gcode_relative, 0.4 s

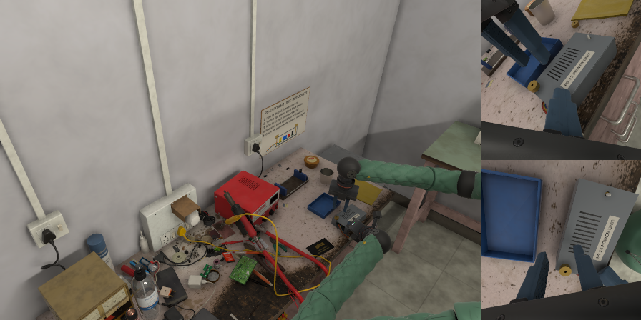R 783 -38 71, 0 0 -100, -85 -53 0, 34. L 701 -20 49, 79 -37 -48, -61 -50 -62, 0. Base. Camera 133 910 1095, 67 -45 -59, -56 -83 0

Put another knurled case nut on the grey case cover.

T1 G91 G1 X18.2 Y-36.6 Z-0.1 A-0.1 B-0.2 C41.5 S33.8
T2 G91 G1 X0.1 Y-0.4 Z-0.1 A0.0 B0.0 C0.0 S0.3
